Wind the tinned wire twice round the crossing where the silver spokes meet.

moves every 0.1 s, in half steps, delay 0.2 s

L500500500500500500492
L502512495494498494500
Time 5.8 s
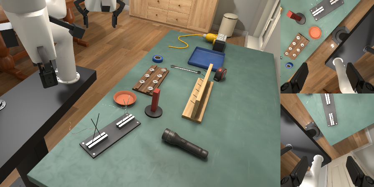C538 R448577359501600505554504416089e346534329 L470575437497600495405496470089e408538522

L508530487481498483487
L512546481472496474500
L516552480468496469490
L517556477468496469500
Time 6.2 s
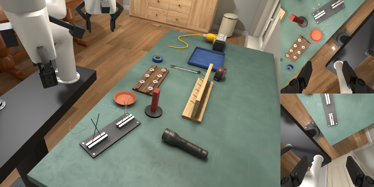C538 R448576359501600505554504416089e346534329 L471578436504599488405500469072e407539525

L517558477466496470489
L517562477466496470500
L515564478466496470487
L515570476466494470500
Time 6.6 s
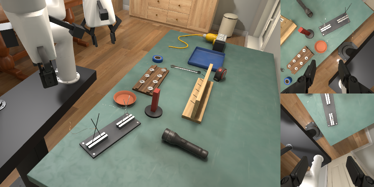C538 R448577359501600505554504416089e346534329 L474588432522592469407511465054e400546536

L517574475464494470485
L517580475464496470500
L517586475464496470487
L515590476467496471500
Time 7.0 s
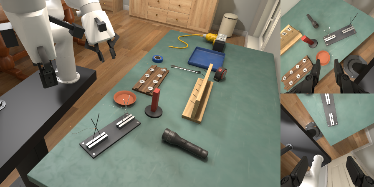C538 R448577359501600505554504416089e346534329 L477601427540578452411519459031e393551541

L512590475471496476500
L510592475472498480500
L510604475473500484500
L512608479476498487500
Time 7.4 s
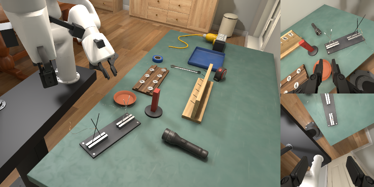C538 R448576359501600505554504416089e346534329 L480617422553560440416525452022e390542524

L511576490484496491500
L506536498
hold
hold
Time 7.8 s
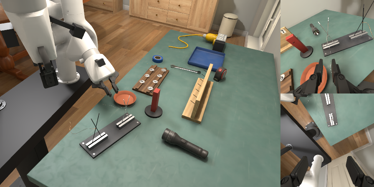C538 R448577359501600505554504416089e346534329 L482633419557549434418525448022e421534487

hold
L504518488
L510538480
L513554472
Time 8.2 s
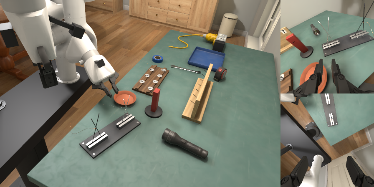C538 R448577359501600505554504416089e346534329 L482634419557548433419525448022e425535484

L514554474
L513544476
L511532483
L509518490
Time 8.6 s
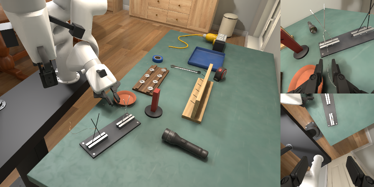C538 R448577359501600505554504416089e346534329 L485643414557548433418525448022e440541475

L504510494
hold
hold
L500500500500500500478
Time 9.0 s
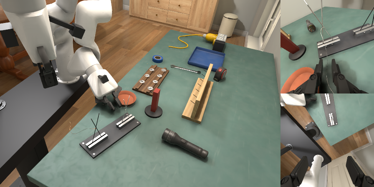C538 R448577359501600505554504416089e346534329 L486647412557548433419525448022e446545471

hold
hold
hold
hold
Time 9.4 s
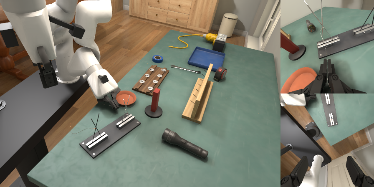C538 R448577359501600505554504416089e346534329 L486647412557548433419525448000e446546471

hold
L501482508507498514500
L501464515514494527500
L505450520519492536500
L503462520521494537500
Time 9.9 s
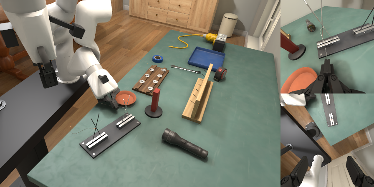C538 R448577359501600505554504416089e346534329 L486647412556550434418523448000e444544472

L511468519518494528500
L512480517513496519500
L508490506509498514500
L510488503508498512500e499500534
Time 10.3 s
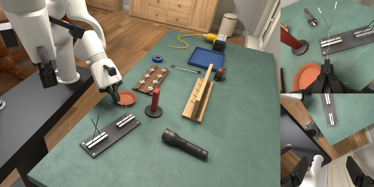C538 R448576359501600505554504416089e346534329 L487639414548566442417513446000e415533490

L507486502508498510500e510500545
L510484503506498511500
L514486504506498511500
L521486505509496514500e563520607
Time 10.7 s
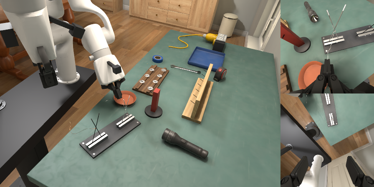C538 R448577359501600505554504416089e346534329 L489636416543574448417509445000e412533497

L521490505512496521500
L517490505513496525500
L506494504510498522500
hold
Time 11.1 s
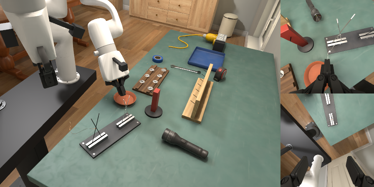C538 R448577359501600505554504416089e346534329 L493632417538580453418505443000e421535514

hold
hold
hold
hold
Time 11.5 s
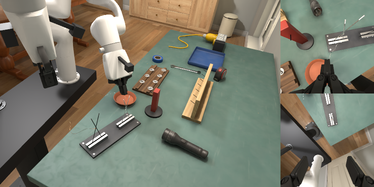C538 R448576359501600505554504416089e346534329 L493632418530585457418500442000e426539521

Le492494490
Le479488476
Le468482463
Le465482459
L500502500e465486461
